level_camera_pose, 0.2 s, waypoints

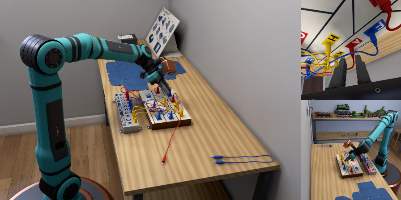R 94 705 1290, 60 76 -24, 38 -1 92, 19. Camera 1604, 0 51 86, 100 -1 0
R524676573560576476538499592019

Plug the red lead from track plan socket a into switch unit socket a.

R521668564557581483528500596021
